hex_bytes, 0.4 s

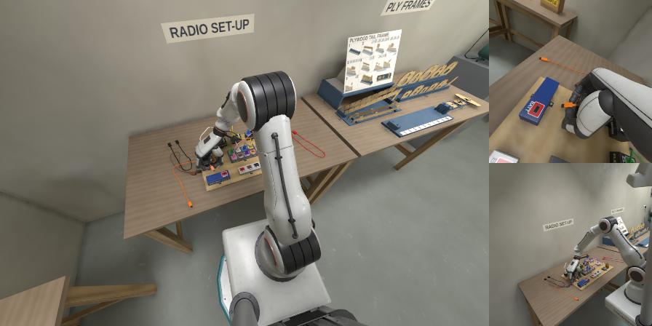R -166 705 474, 9 97 -21, -94 1 -34, 2, tips 25 50 154, 25 85 157, 9 62 105, -14 57 94, -31 55 85. Base. Camera 715, 0 81 59, 100 0 0

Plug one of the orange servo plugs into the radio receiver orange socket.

800800800800800800FF982580D7F28017F97F6800800800800800800800800800800800800
